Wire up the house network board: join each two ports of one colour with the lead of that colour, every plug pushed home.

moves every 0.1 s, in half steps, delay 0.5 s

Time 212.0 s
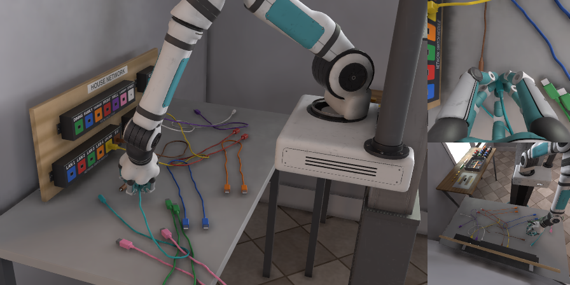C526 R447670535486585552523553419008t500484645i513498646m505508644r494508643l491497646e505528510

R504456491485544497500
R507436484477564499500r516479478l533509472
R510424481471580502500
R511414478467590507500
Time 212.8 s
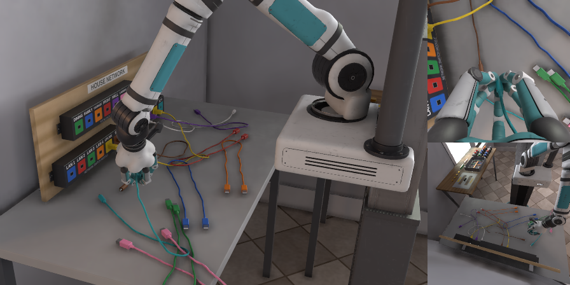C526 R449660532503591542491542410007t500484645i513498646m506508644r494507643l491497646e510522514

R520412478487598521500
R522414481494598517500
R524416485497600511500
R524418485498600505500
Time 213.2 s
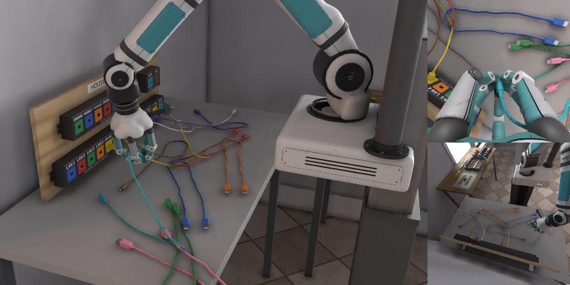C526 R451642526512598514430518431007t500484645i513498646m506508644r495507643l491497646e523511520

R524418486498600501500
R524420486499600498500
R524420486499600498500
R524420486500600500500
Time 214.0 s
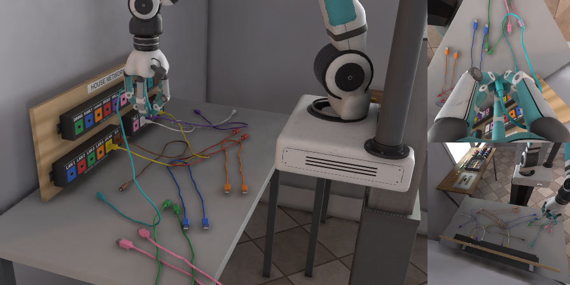C526 R460605517500600500424500565007t500484645i513499646m506508644r494508643l491497646e553497521

R525422488500600500500
R532432508500600500500
R540446539500598500500
R536466549500574500500
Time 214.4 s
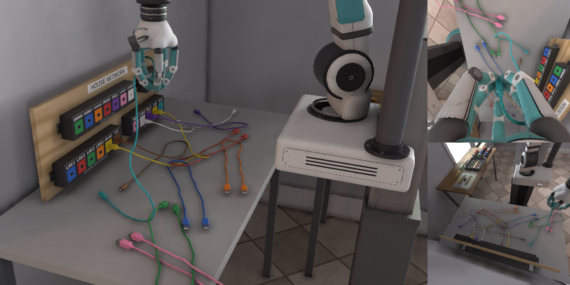C526 R465588514500600500490500599007t500484645i513499646m506508644r494508643l491497646e563495521

R520486528500536500500
hold
R500500500
hold
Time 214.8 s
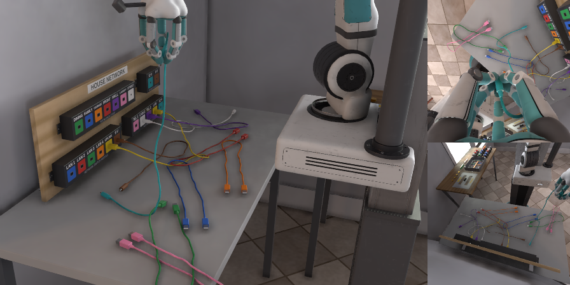C526 R471573514500600500560500580007t500484645i513499646m506508644r494508643l491497646e573494521

hold
hold
hold
hold
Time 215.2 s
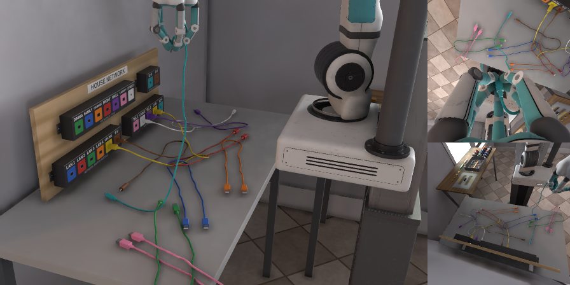C526 R474570519500600500578500562007t500484645i513499646m506508644r494508643l491497646e576494521

hold
hold
hold
hold
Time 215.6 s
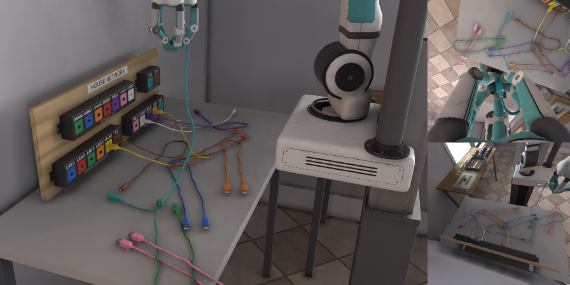C526 R474570519500600500578500562007t500484645i513499646m506508644r494508643l491497646e576494521

hold
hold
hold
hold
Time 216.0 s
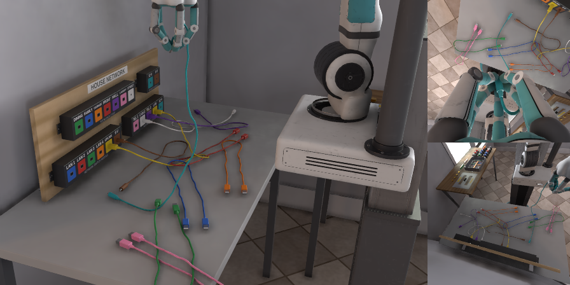C526 R474570519500600500578500562007t500484645i513499646m506508644r494508643l491497646e576494521

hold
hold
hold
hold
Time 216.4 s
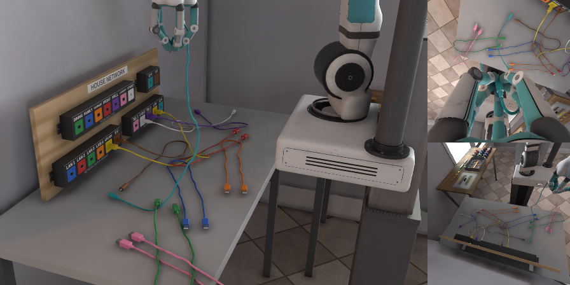C526 R474570519500600500578500562007t500484645i513499646m506508644r494508643l491497646e576494521

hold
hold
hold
R525506553500522500500
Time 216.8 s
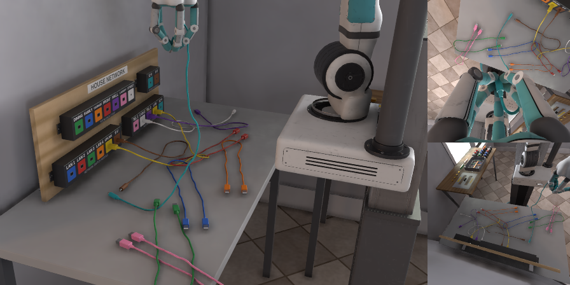C526 R474570519500600500578500562007t500484645i513499646m506508644r494508643l491497646e576494521

R547514605500542500500
R556518625500548500500
R553520624500546500500
R551522620500546500500
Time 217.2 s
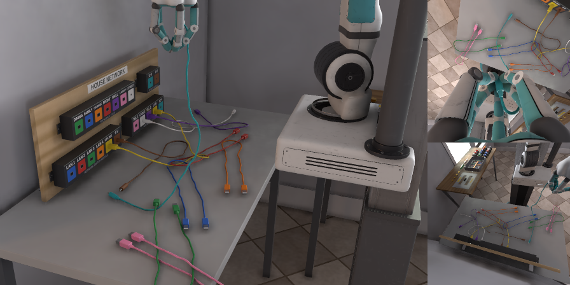C526 R474570519500600500578500562007t500484645i513499646m506508644r494508643l491497646e576494521

R553522619502544499500
R552522622502544499500
R553520624502546499500
R551524625502544499500
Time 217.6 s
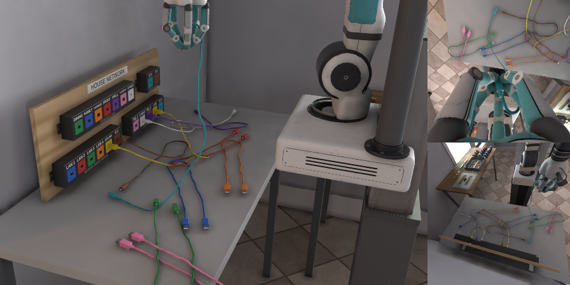C526 R483573540500600499593500538007t500484645i513499646m506508644r494508643l491497646e582495519

R546528623504542503500
R534538623504534507500
R520550622506526510500
R502564615507514517500
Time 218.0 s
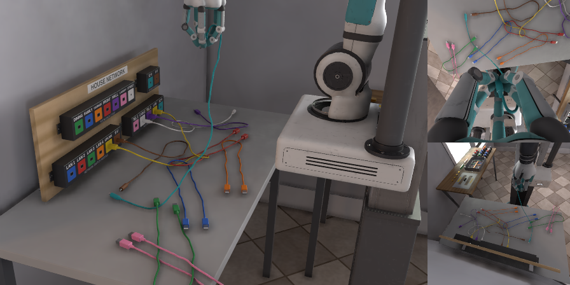C526 R494578566500600499600501505007t500484645i513499646m506508644r494508643l491497646e580494517

R488572610507506521500
R481576606508502523500
R479578606511500524500
R480580605511500524500
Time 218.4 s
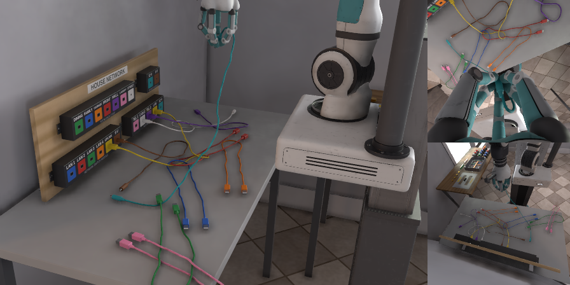C526 R502585592496600500597504477007t500484645i513499646m506508644r494508643l491497646e572494524

R480578605509500525500
R480578605509500525500
R479580606510500526500
R478580604510500526500
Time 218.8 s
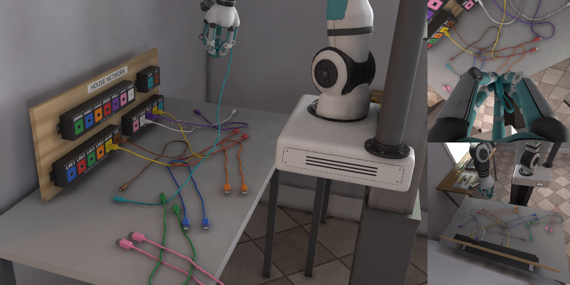C526 R499601615481598504594520473007t500484645i513499646m506508644r494508643l491497646e562497539

R477580599510500526500
R472580589510500531500
R467582576512502534500
R464578554514502538500
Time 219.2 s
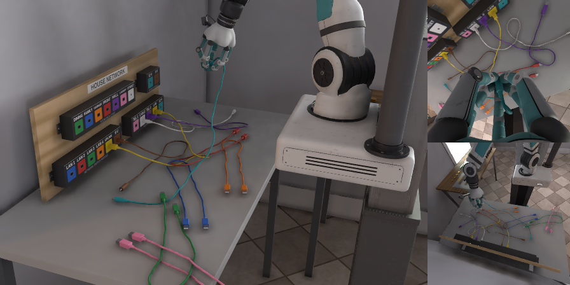C526 R494618638464593510589537474007t500484645i513499646m506508644r494508643l491497646e555505560

R462570535512500539500
R461564524512500539500
R454566521513500541500
R445572521514500542500
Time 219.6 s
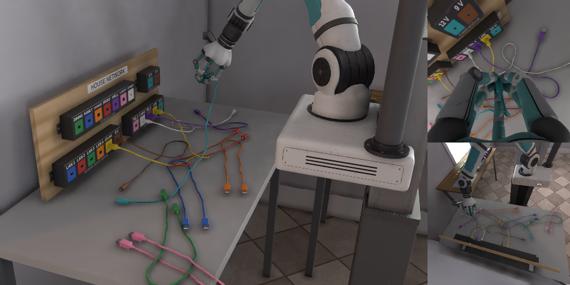C526 R487636659445582515579557477007t500484645i513499646m506508644r494508643l491497646e551520580

R439576522515502544500
R440564520512502534500
R441546517508502523500
R452524513
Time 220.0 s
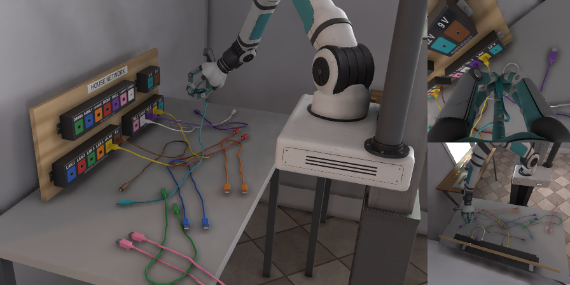C526 R478651667425563521560578482007t500484645i513499646m506508644r494507643l491497646e548537593

R467512507502500503500
R483502503
R493500499
hold
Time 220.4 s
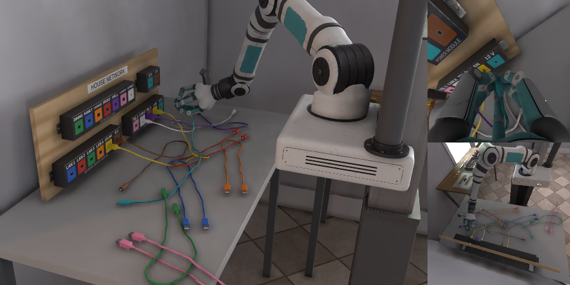C526 R465665672411539525537592489007t500484645i513499646m506508644r494507643l491497646e542560601

hold
hold
hold
hold
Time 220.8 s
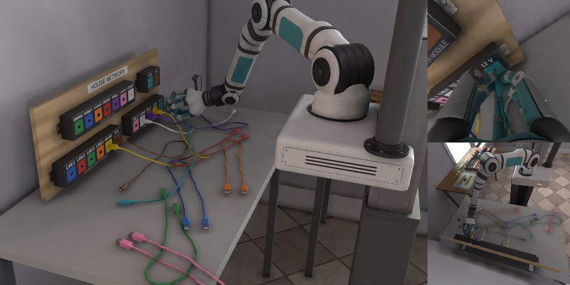C526 R459667674410536526534593490007t500484645i513499646m506508644r494507643l491497646e540564601

R500496496
R499496494
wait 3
R495498498502498503500t500524483i463509468m481473472r518476475l536511467
R487496501502496503500t500526481i461510464m479471468r519474471l539512462
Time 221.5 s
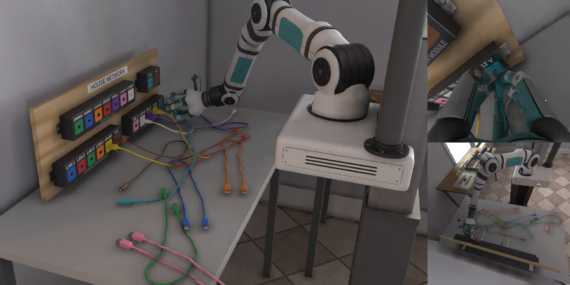C526 R458667674410536526534593490007t500484645i513499646m506508644r494507643l491497646e540564601

R485496502t500527480i460510463m479471467r520473470l539512461
R489496501501500502500i460510462m479471466l539512460
R494498501
R496496500
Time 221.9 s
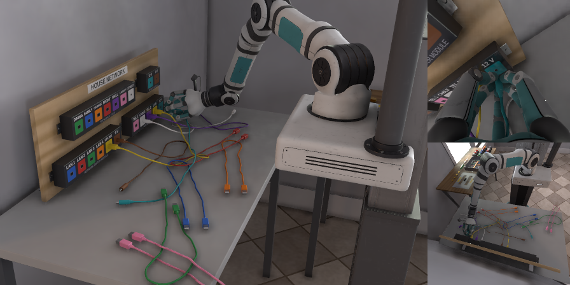C526 R458667673410535526534594490007t500485645i513499646m506508644r494507643l491497646e539564601

R496496500
R496498500
R496498500t500524483i463507468m482473472r518476475l537513466
R493498499t500526480i461508463m480470467r520474470l539513460
